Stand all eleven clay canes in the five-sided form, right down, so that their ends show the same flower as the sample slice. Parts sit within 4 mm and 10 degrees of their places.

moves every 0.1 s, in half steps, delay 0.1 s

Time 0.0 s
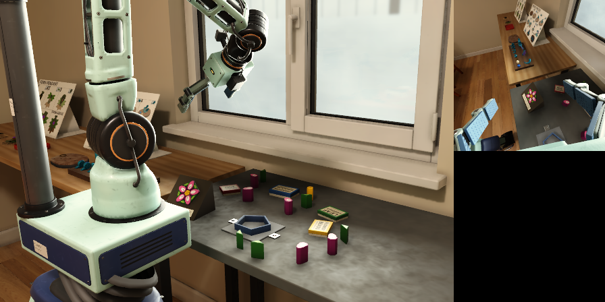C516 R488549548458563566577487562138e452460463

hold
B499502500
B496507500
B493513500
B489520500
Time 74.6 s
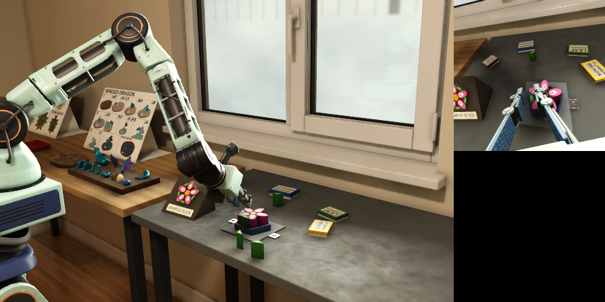C516 R509614539536564568590497456022e446507539

R489464466498532503500
R487480462498534503500
R487492459498536503500
R487496459498536503500
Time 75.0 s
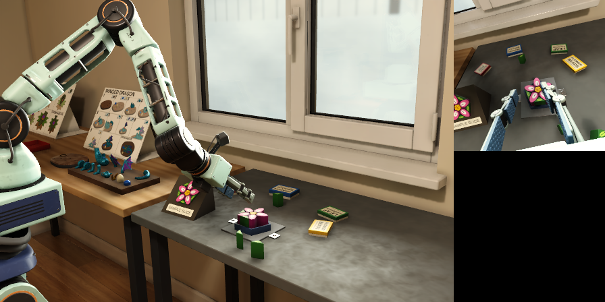C516 R507608531550565557577498436054e439497540

R486498460498536503500
R487500459498536503500e475482516
R487504459499536504500
R486506460499538504500
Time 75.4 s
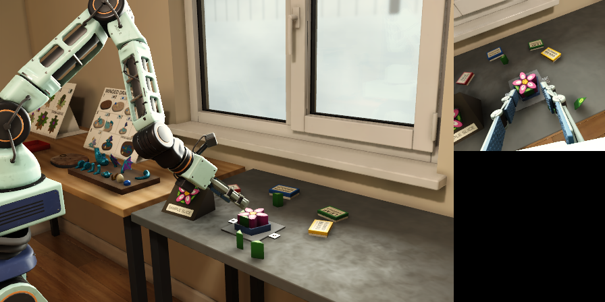C516 R503607522562567541556498417054e434492542

R487510459498538503500
R486514460499536504500
R487518464499532504500
R490520471498526503500
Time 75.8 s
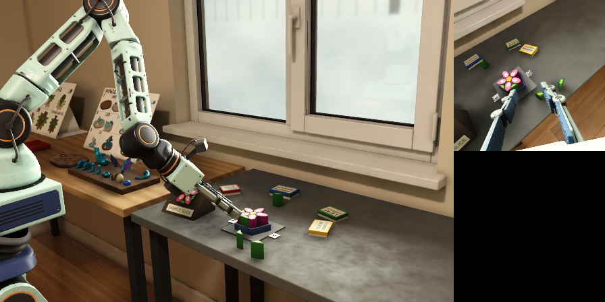C516 R500610513569569522532500405054e430490545

R492518481499518502500
R496512489499510502500
R498508493
R498502499500502500500
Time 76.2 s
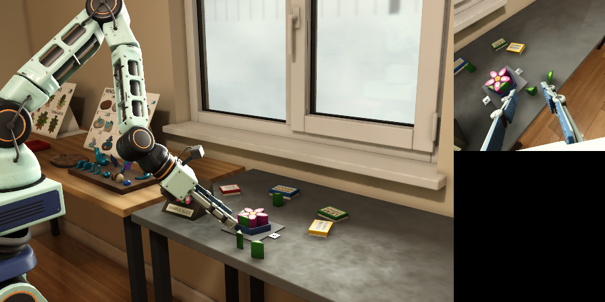C516 R499613510570570514520499402054e430492547

R500500500
hold
hold
R507504501
R513512503
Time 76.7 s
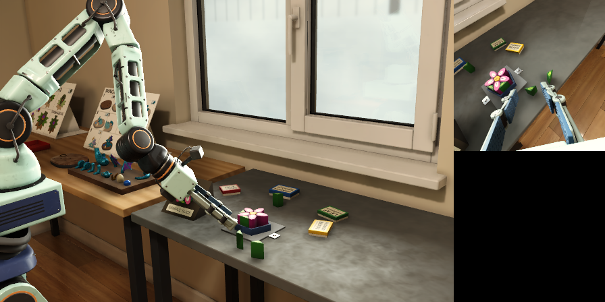C516 R499613509570570513519499402054e430492548

R522522505
R529526505
R529524505
R525520504e517526508
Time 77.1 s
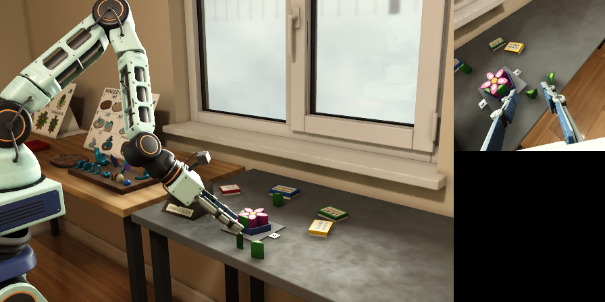C516 R503617510570570513520499402054e434497549

R516512502e509518507
R506508502e505510504
R502502501e502504501
Re500498500
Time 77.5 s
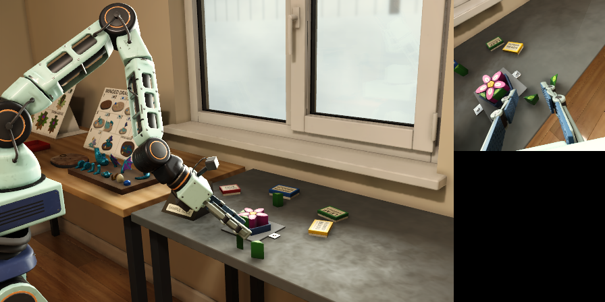C516 R507620511570570513520499402054e436500550

hold
R500500500500500500460
R500502500500498500460
R500500500500498500460
